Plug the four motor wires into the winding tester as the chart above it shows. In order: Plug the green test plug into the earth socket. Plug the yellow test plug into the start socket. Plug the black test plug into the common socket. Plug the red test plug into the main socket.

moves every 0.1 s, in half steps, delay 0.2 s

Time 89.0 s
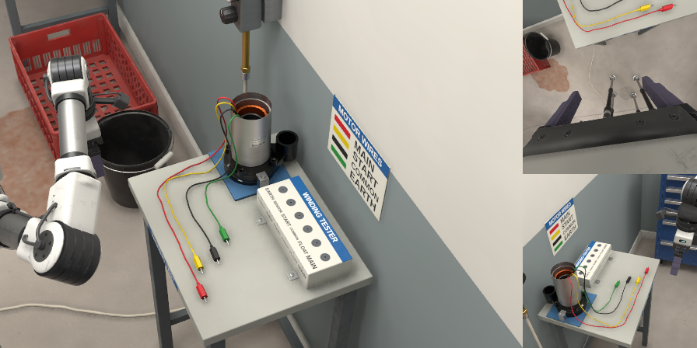C548 R421817547504599510539507408110e429776453

hold
R513506503497494500500
R535514506496486502500
R556524511492478504500
R573530512489470504500
R581534516486466504500
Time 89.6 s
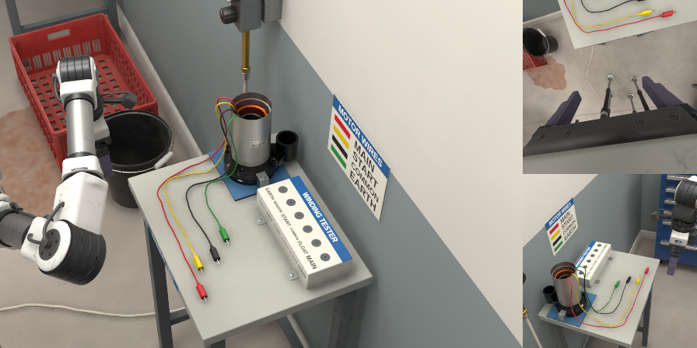C548 R426819548503600508545506411110e431778454

R581538513485464503500
R578540513486464501500
R573540512487462502460
R571540512486462504460
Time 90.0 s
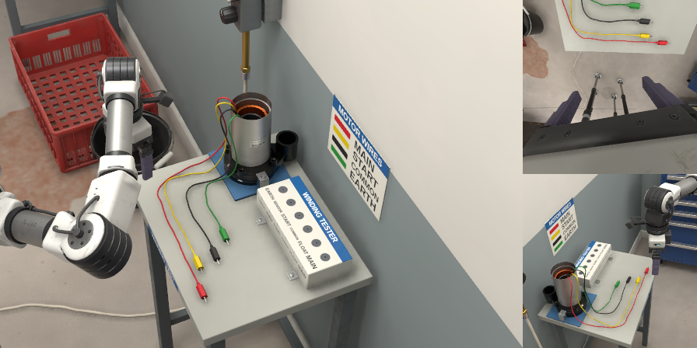C548 R443827551499600497566499425110e439783462

R566540511485464503460
R562542510486464501500e517494538
R559542508487464502500e513488537
R556540508487464502460
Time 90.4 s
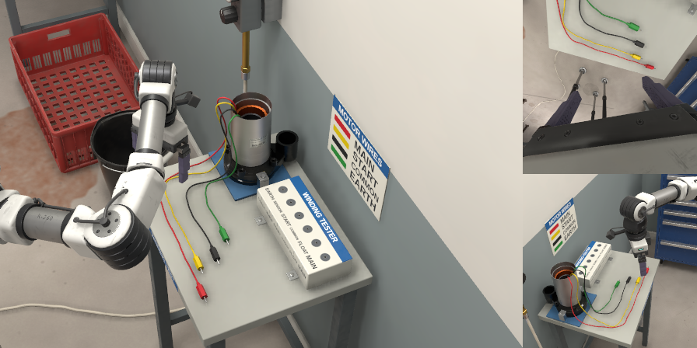C548 R457835553498599486583494445103e447788470

R553542508487464502460
R547546506486464504460
R543546505486464504461e513498537
R540546505487464502500e509488536
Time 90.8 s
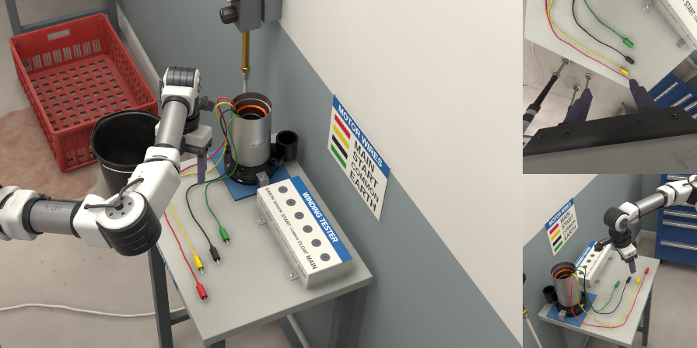C548 R468845554500597476595492469060e450788478

R537544502486464501500e510498535
R534546503487464502500
R530548502486464504500
R526548501486464504500
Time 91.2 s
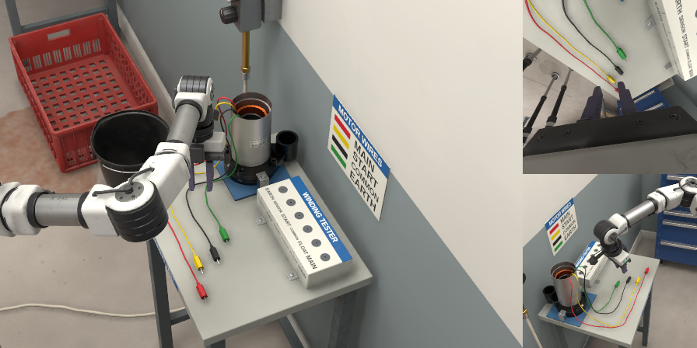C548 R477854555505594466600493496028e453788486

R521548500486464504500
R520552498487464502500
R518562497487466502500
R511558496492476501500
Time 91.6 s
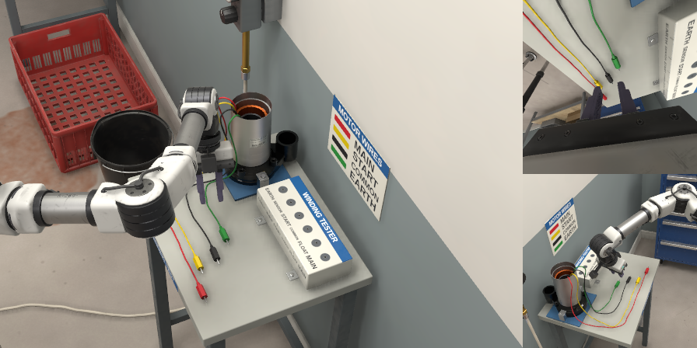C548 R482864555512590459597498523028e456793492

R505542497
R501522498500498500500
hold
hold
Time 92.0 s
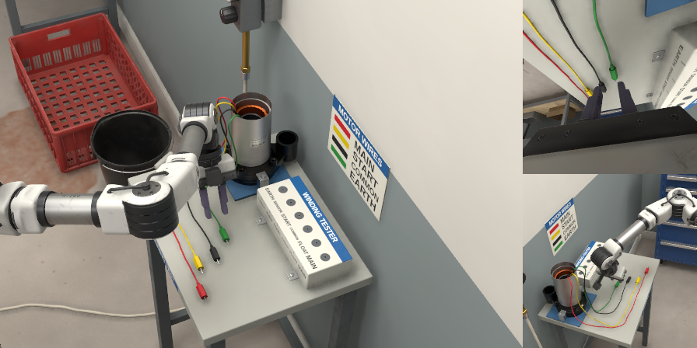C548 R484875554517588456593500536028e457797494

hold
hold
R510514501500498500500
R521532500498498499500
R522550490
